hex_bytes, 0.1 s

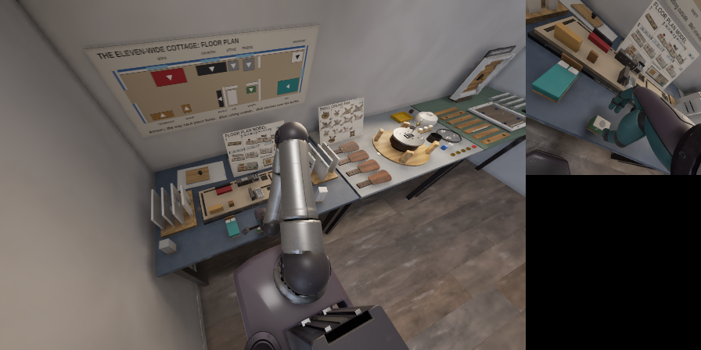R -14 866 374, 0 100 1, -30 -1 95, 40, tips 15 19 124, 23 74 125, 6 74 125, -10 40 66, -22 39 59. Base. Camera 943, 0 78 62, 100 0 0

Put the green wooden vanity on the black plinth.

8057FD803800800800957800800800800800800800800800800800800800800800800800800
